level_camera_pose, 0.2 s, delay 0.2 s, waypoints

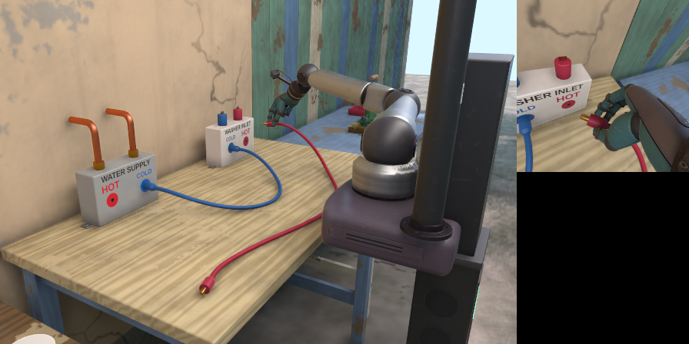R 54 378 1584, -37 93 -4, -19 -3 98, 14, tips 15 32 124, 25 61 125, 4 62 125, -10 43 56, -22 42 51. Base. Camera 521, 0 34 94, 100 0 0
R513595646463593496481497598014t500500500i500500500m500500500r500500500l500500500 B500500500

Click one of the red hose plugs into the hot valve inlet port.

R508605643468594514530496595001t504534483i496482493m501483491l501499501
